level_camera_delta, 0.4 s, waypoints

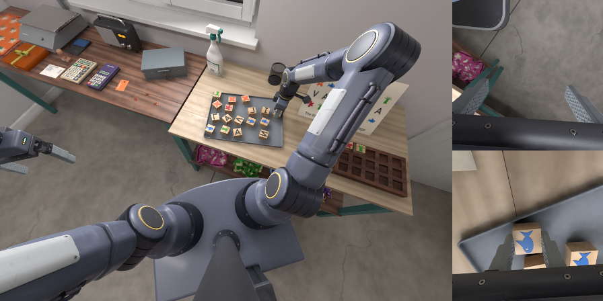R 259 679 511, 0 100 0, -43 0 -90, 36. L -478 415 146, 0 100 0, -97 0 -25, 110. Base. Head -14 66. Camera 709, 0 91 41, 100 0 0

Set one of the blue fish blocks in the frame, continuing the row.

R502461499501500500493 L500500500 B500500500
